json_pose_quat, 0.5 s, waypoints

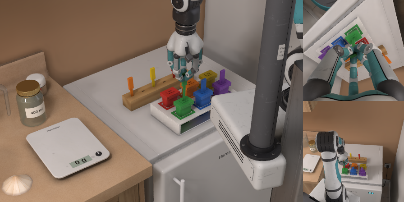R 409 200 189, 2 0 -100, 92 39 1, 5, tips 0 -10 146, 14 -5 147, 6 9 147, -6 9 147, -14 -5 147. Base. Camera -811 638 1001, 79 -22 -57, -27 -96 -1
{"arm": {"position": [0.409, 0.200, 0.189], "rotation": [0.008, 0.554, 0.832, 0.002], "gripper": 0.005, "thumb": [0.000, -0.010, 0.146], "index": [0.014, -0.005, 0.147], "middle": [0.006, 0.009, 0.147], "ring": [-0.006, 0.009, 0.147], "little": [-0.014, -0.005, 0.147]}, "base": [0.000, 0.000, 0.000]}

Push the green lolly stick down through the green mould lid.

{"arm": {"position": [0.410, 0.200, 0.147], "gripper": 0.001, "thumb": [0.000, 0.005, 0.137], "index": [-0.010, 0.001, 0.132], "middle": [-0.005, -0.008, 0.134], "ring": [0.005, -0.009, 0.133], "little": [0.010, 0.000, 0.132]}}
